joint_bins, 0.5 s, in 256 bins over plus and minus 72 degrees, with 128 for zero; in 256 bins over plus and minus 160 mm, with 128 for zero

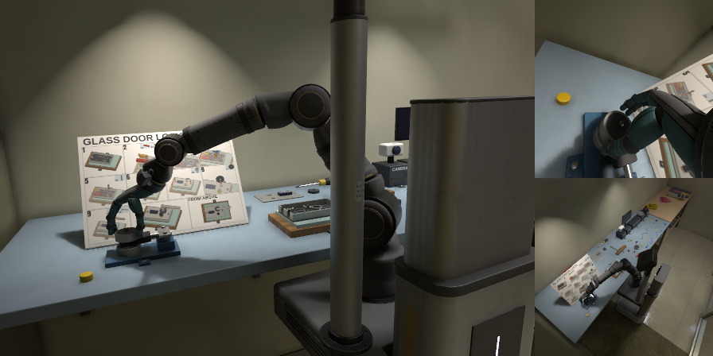R joints -38 24 25 89 -15 31 26, 331 475 64, -15 15 -98, 70 71 0, 61, tips 13 2 105, 20 76 106, 6 75 105. Torso joints 423. Base. Camera -505 493 339, 89 -40 -21, -41 -91 -4

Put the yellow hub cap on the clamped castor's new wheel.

115 130 125 112 119 144 136 161 128 133 128 128 125 128 128 125 129 128 128 128 128
